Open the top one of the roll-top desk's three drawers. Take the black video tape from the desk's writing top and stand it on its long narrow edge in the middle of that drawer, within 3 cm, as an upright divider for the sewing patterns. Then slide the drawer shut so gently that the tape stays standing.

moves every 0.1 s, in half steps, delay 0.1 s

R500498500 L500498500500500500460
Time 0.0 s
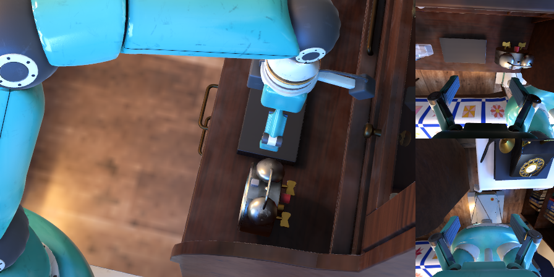C571 R512691216500600500479500402096e450619183 L526692326500600500479500402096e456619314

L495500503499498498460
L486502507496494498460
L470508516491490494460
L456514525486484490460
L445518533481478486460
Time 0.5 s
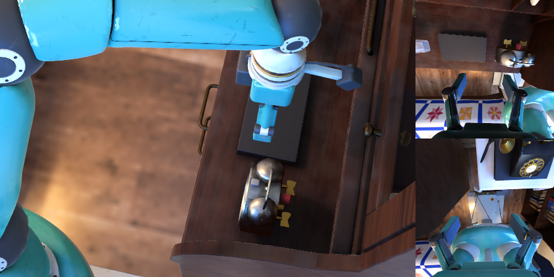C571 R512691216500600500479500402096e450619183 L522694328503600495484496401065e453618315

L437522536478476486466
L434524538478474486500
L434524538478474486500
L435524540478474486500
L435524540478474486500
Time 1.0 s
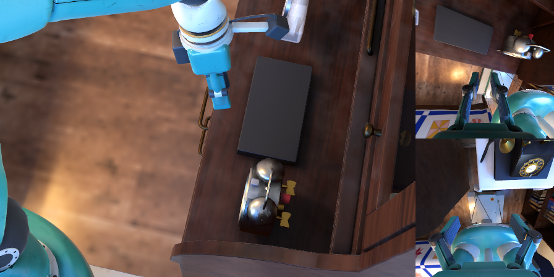C571 R512691216500600500479500402096e450619183 L505700338520596478505477403024e440615314

R498498501 L434524538477474487500
L436522537477474487500
L436524537478474486500
L435526540479474488500
L443532537479476488500
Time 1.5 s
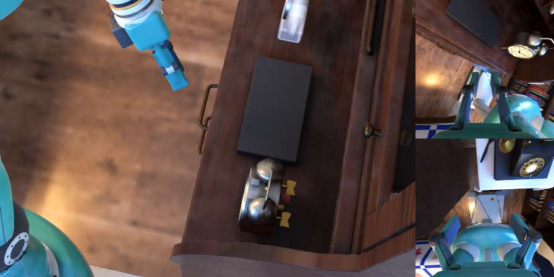C571 R512691216500600500479500402096e450619183 L488707349539585466524455414024e438615315

L454544536478476486500
L474562533477474487500
L492580530477474487500
L504594527478474486500
L510600525478474486500
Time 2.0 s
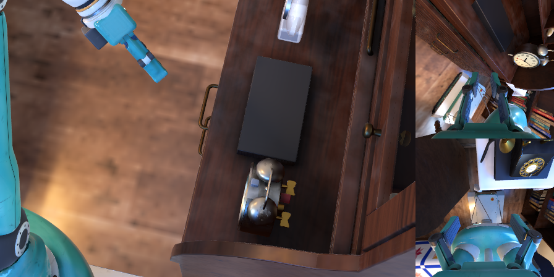C571 R512691216500600500479500402096e450619183 L480724358558571461534434433024e439625332

L513602525478474486500
L514604524479474488500
L514604524479472488500
L514602524478472486500
L515602526478474486500
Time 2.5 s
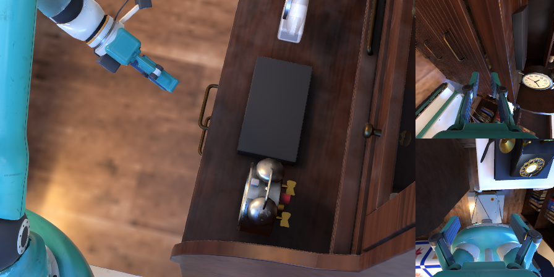C571 R512691216500600500479500402096e450619183 L483752364576554464538418457024e439651355

L515604526478474486500
L517600525478474486500
L517596522479474488500
L526582516483476490500
L534566508486482490500
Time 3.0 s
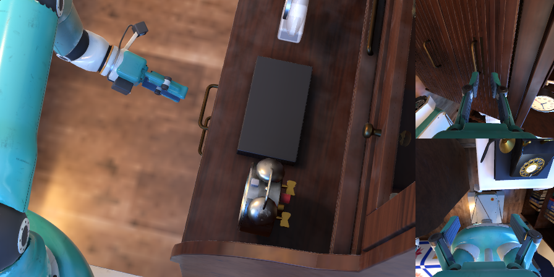C571 R512691217500600500479500402096e450619183 L487779371589537474534407484024e437685366

L543546499490488492500
L547528494495492496500
L543516492497494499500
L534510493
L525506495
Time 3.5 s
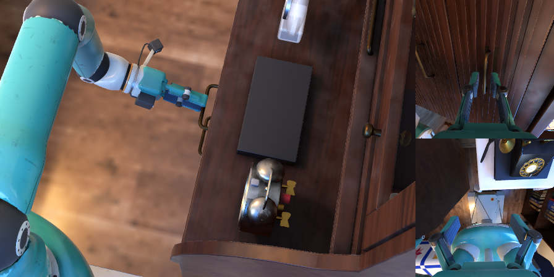C571 R512691216500600500479500402096e450619183 L498790370593531480530405493024e442701365

L517502496
L508500497
L502498499
hold
hold
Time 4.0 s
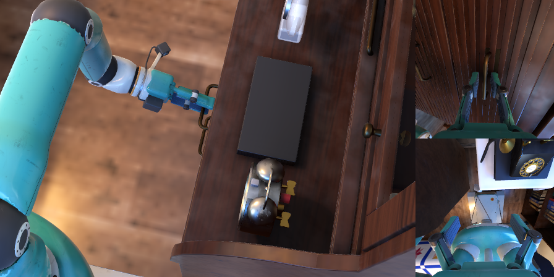C571 R512691216500600500479500402096e450619183 L502791369593531480531405493024e445702365

L500498500499500498500
hold
L500498500500500500476
hold
hold
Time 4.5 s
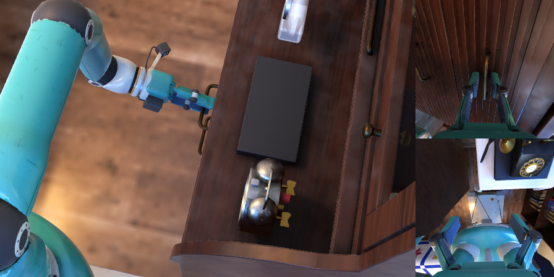C571 R512691216500600500479500402096e450619183 L502791369593531480530405493024e445702365

hold
hold
hold
hold
hold
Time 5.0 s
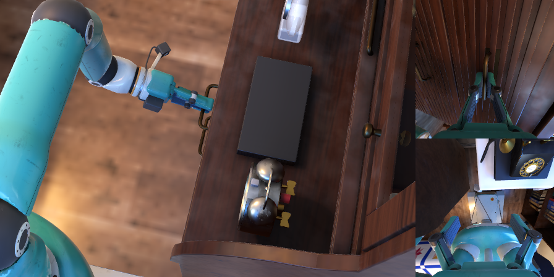C571 R512691216500600500479500402096e450619183 L502791369593531480530405494007e445702365

L498496501
L491496501
L481498504
L466498507501500502500
R497496499 L452498511
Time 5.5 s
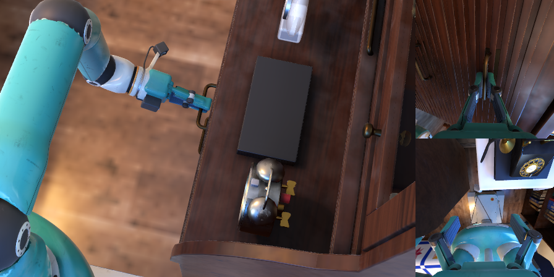C571 R512691216500600500479500402096e450619183 L500791370593531480530405494007e444702365

L437498514501500504500
L425498515502500506500
L418498518502500506500
L416498519502500506500
L415498517
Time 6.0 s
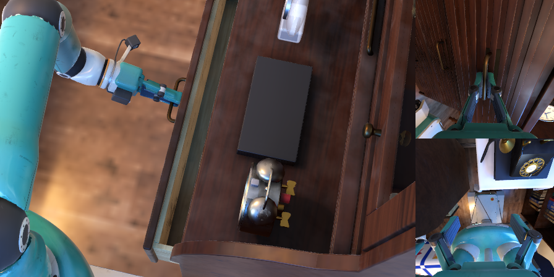C571 R512691216500600500479500402096e450619183 L483791373592535480534406493007e434701366

L416498519503498505500
L416498519502498506500
L416498519502498506500
L416498519502500506500
L418498518502500506500
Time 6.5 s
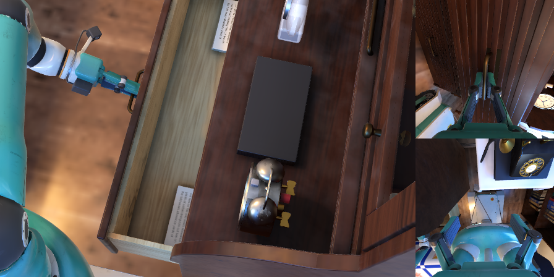C571 R512691216500600500479500402096e450619183 L461791378590539480538408492007e421700366

L419498517503500505500
L424498516503498505500
L437498514503498505500
L449498511
L466498507501500502500
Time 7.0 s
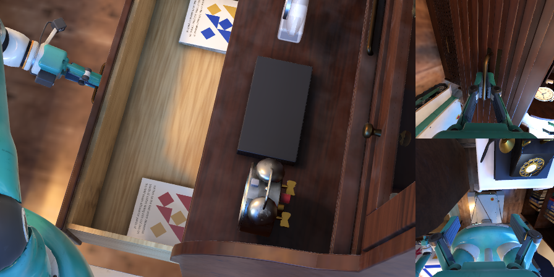C571 R512691216500600500479500402096e450619183 L443791382588543481542410491007e409702364

L476498504
L489498502501500502500
hold
hold
L497498499501500502512
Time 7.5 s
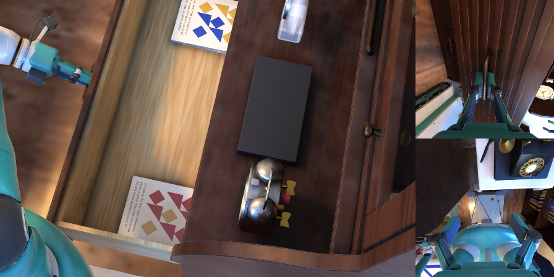C571 R512691216500600500479500402096e450619183 L439791383588544481543410491007e406703363

hold
hold
hold
hold
hold
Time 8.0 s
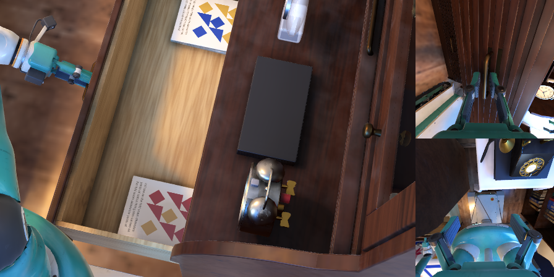C571 R512691216500600500479500402096e450619183 L438791383588544481543410491019e406702363

hold
L496494501501500502500
L488488503502500506500
L478476503503500515500
L473460504505500521500
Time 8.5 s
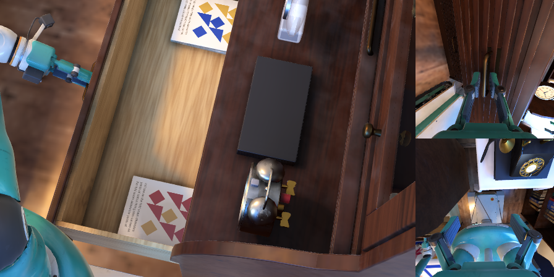C571 R512691216500600500479500402096e450619183 L437789383586547482546412490019e406700363

L476438504505500525500
L482418502505502528500
L489402502503502529500
L499394498503504529500
L516400491503504525500
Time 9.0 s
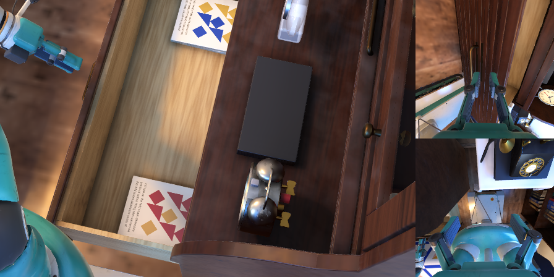C571 R512691216500600500479500402096e450619183 L432769384572568484566426486019e410672362

L536414485501504519500
L561430475498504511500
L579442467
L592450464498502501500
L595452462497502499500
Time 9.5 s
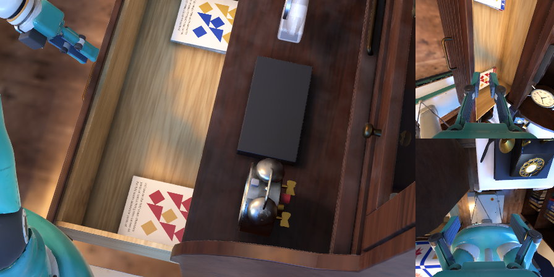C571 R512691216500600500479500402096e449619183 L446750378562576483575435484019e423646353

L597452461496502498500
L595452462496504498500
L595454462
L595454462496502498500
L595452462496502498500
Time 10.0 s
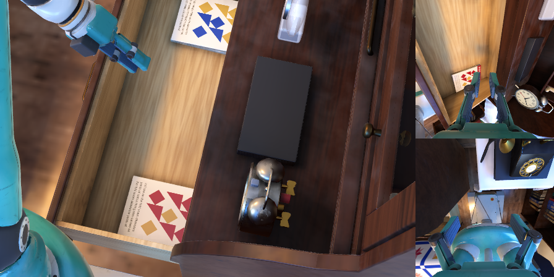C571 R512691216500600500479500402096e449619183 L472738367562576479574435484019e436633342

L596454463496502498500
L596460463497502499500
L596468466497502499500
L597478468
L596486471499502498500
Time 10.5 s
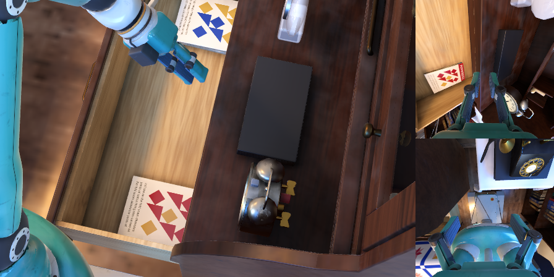C571 R512691216500600500479500402096e449619183 L498728357562575476574434484019e444627333

L596490471
L597492472499500498500
L596492473498500497500
L596494473
L597494472499502498500
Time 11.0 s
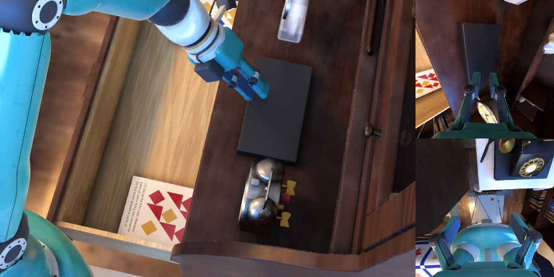C571 R512691216500600500479500402096e449619183 L524726349562574474573434485019e453628332

L596494473
L590494475499500498500
L577494479
L556494486499500498500
L535496491
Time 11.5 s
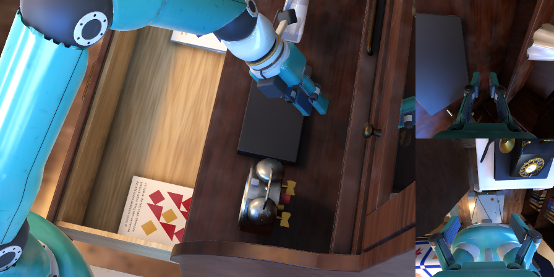C571 R512691216500600500479500402096e449619183 L548725342562574473573433484019e464633331

L515498497
L504498499500500500500
hold
L498498501
hold
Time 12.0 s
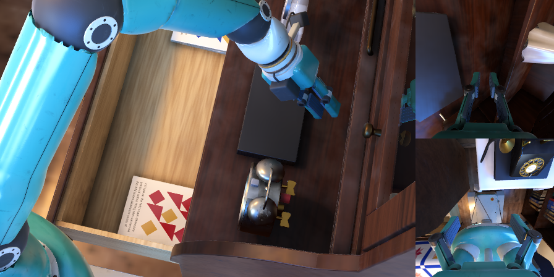C571 R512691216500600500479500402096e450619183 L551725341562574473573433485019e467635331

hold
L498496501
hold
L498496501
L498496501
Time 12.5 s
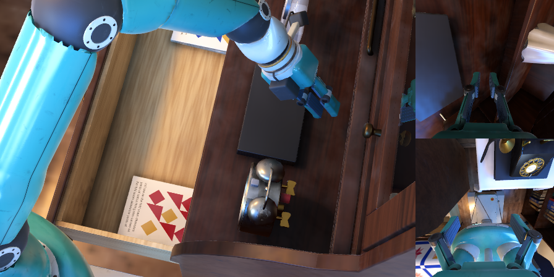C571 R512691216500600500479500402096e450619183 L551725342562574473573433485019e467635331

hold
L498498501500500500527
L500500500
L504506499
L508514497
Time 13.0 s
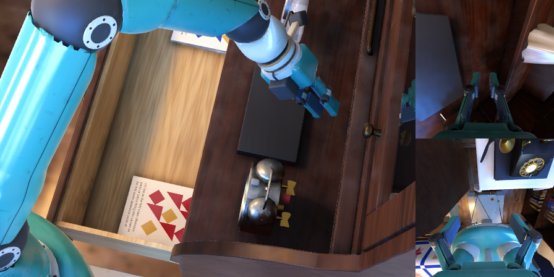C571 R512691216500600500479500402096e450619183 L551725342562574473573433485021e467635331

L512522497
L512528497
L511530498
L500526500
L483518504
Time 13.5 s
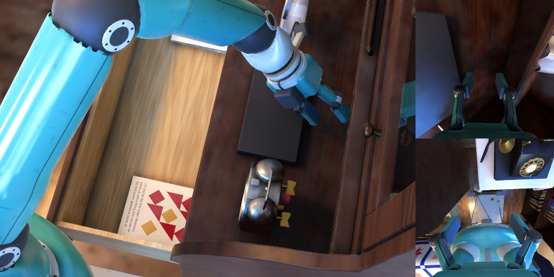C571 R512691216500600500479500402096e449619183 L554732341562574473573433485046e471639333

L464510508
L449502511
L443502512
L443502512
L445502511
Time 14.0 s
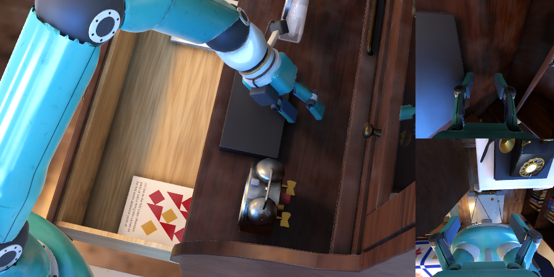C571 R512691216500600500479500402096e450619183 L543734344562574473573433485045e467637334

L448500509
L455500509
L463500506
L472500505
L481500504
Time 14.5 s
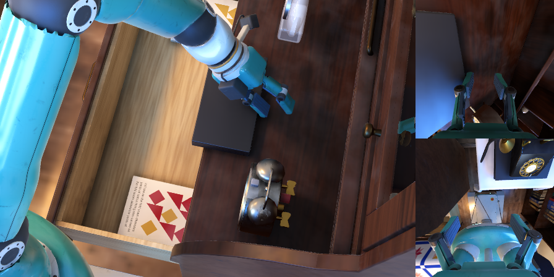C571 R512691216500600500479500402096e450619183 L531734346562574473573433485045e460634335

L488494503
L489488502
L482476502499500498500
L472464505499498496500
L459460511500496490500
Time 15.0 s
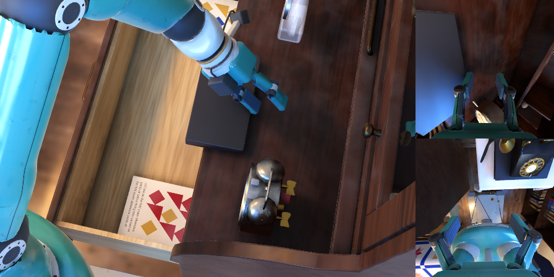C571 R512691216500600500479500402096e450619183 L527731347563573473572433485046e457632334

L449468513500494486500
L440480515500490478500
L433492515500488471500
L429496517499486467500
L430498519499486467500
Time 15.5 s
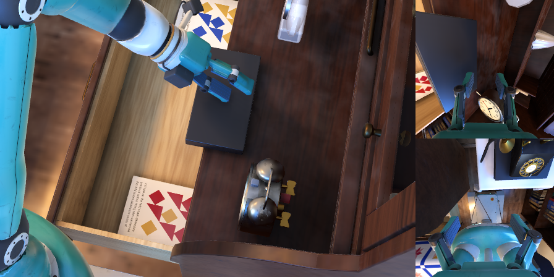C571 R512691216500600500479500402096e450619183 L511726350578560479559420491046e448627333

L430500519500486468500
L430500519500486468500
L434504516499486467500
L441512516499486467500
L455528512499486467500
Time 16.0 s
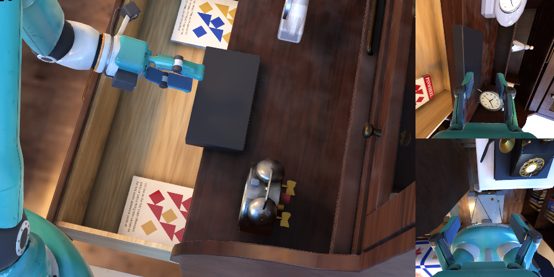C571 R512691216500600500479500402096e450619183 L493726355594533491533406497046e440635343

L470542509499486467500
L485552506500486468500
L497556502500488471500
L511546498500490478500
L524532493500492486500
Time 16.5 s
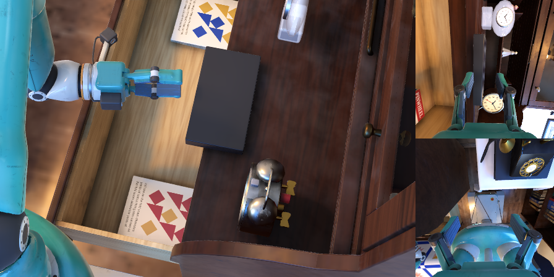C571 R512691216500600500479500402096e450619182 L487739357600505503505400500046e434661361

L536516492500496493500
L542506491
L542498491500500500500
L535498491
L523498494
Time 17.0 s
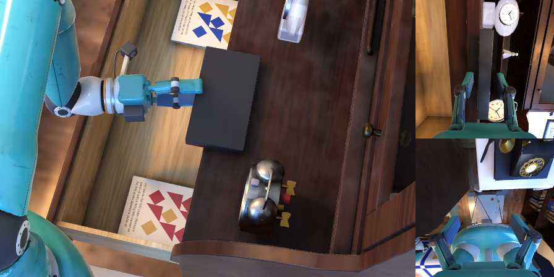C571 R512691216500600500479500402096e449619183 L497742355600500505500400500046e442671363

L515498497
hold
hold
L500498500
hold
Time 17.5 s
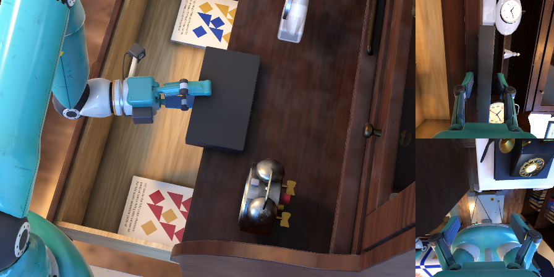C571 R512691216500600500479500402096e450619183 L500742354600500505500400500046e445671362

hold
hold
hold
hold
hold
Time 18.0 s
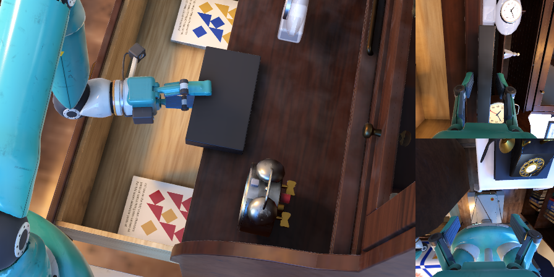C571 R512691216500600500479500402096e450619183 L500742354600500505500400500046e445671362

L500498500499500498460
L500498500500500500460
L499498498500500500460
L499496498500500500460
L500498500500500500468
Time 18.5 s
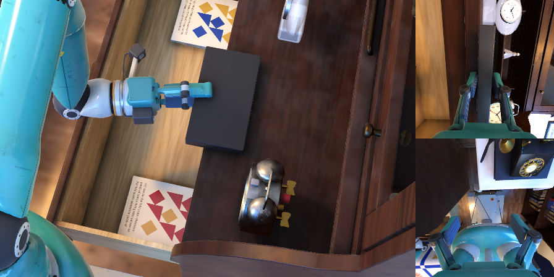C571 R512691216500600500479500402096e450619183 L500742354600500505500400500026e445671362

hold
L500496500
L496492501
L489484502
L477476506503502501500
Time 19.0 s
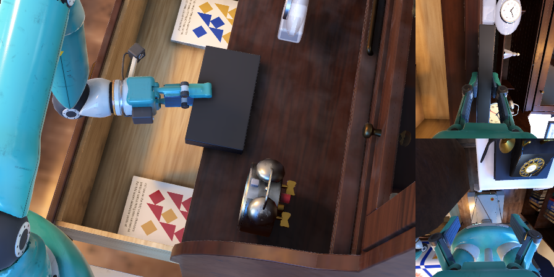C571 R512691216500600500479500402096e450619183 L500742354600501505501400500024e445670362

L466472511508506504500
L452470518515512507500
L441474523517516510500
L433478526522518514500
L432480527525520515500
